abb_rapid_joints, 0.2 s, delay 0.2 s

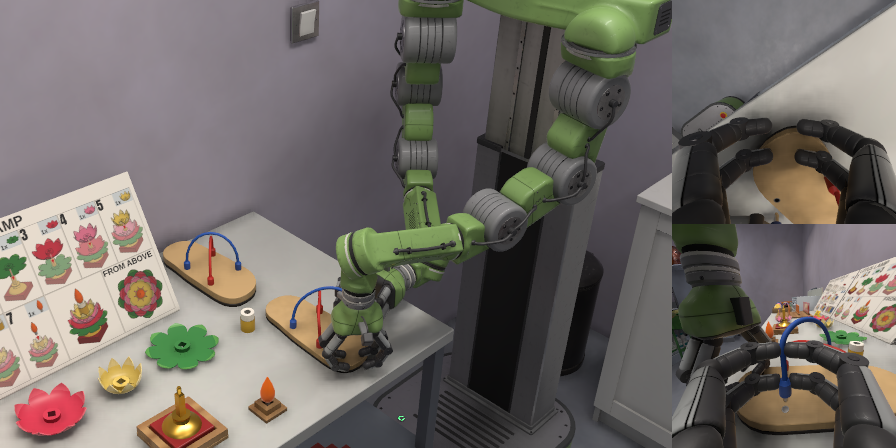R joints -46 -31 43 67 64 57 2, 523 0 79, 100 -2 1, -2 -100 -4, 1, tips 19 -9 130, 18 7 130, -18 12 129, -18 -11 129. L joints -14 12 45 43 136 125 -65, 571 77 15, 1 -1 -100, 82 -57 1, 23, tips 18 20 130, 18 -20 130, -18 -19 130, -18 20 130. Torso joints 683. Base. Camera 1553 953 1133, -62 -59 -52, -70 71 3
T_ROB_R: MoveAbsJ [-46.5,-30.6,43.0,66.9,64.4,56.6,2.1], vmax, fine, tool0;
T_ROB_R: g_MoveTo 0.6;
T_ROB_R: Set_thumb [18.8,-9.3,129.7];
T_ROB_R: Set_index [18.4,7.3,130.5];
T_ROB_R: Set_middle [-18.4,11.7,129.4];
T_ROB_R: Set_ring [-18.4,-10.9,128.6];
T_ROB_L: MoveAbsJ [-13.6,12.5,44.9,43.3,136.4,125.0,-65.3], vmax, fine, tool0;
T_ROB_L: g_MoveTo 23.3;
T_ROB_L: Set_thumb [18.1,19.6,130.3];
T_ROB_L: Set_index [18.4,-19.7,130.4];
T_ROB_L: Set_middle [-18.4,-19.1,130.2];
T_ROB_L: Set_ring [-18.4,19.7,130.4];
Set_torso [683.0];
Set_base [0.0,0.0,0.0];

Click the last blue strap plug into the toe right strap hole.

T_ROB_R: MoveAbsJ [-46.4,-30.3,42.9,66.5,64.2,56.6,1.2], vmax, fine, tool0;
T_ROB_R: g_MoveTo 0.0;
T_ROB_R: Set_thumb [18.6,6.9,118.7];
T_ROB_R: Set_index [18.4,-17.8,111.4];
T_ROB_R: Set_middle [-18.4,-11.9,113.8];
T_ROB_R: Set_ring [-18.4,11.4,113.7];
T_ROB_L: MoveAbsJ [-13.8,12.3,43.9,43.3,136.6,123.7,-64.5], vmax, fine, tool0;
T_ROB_L: g_MoveTo 23.4;
T_ROB_L: Set_index [18.4,-19.5,130.3];
T_ROB_L: Set_middle [-18.4,-34.9,137.2];
T_ROB_L: Set_ring [-18.4,31.3,136.2];
Set_base [0.1,0.0,0.0];
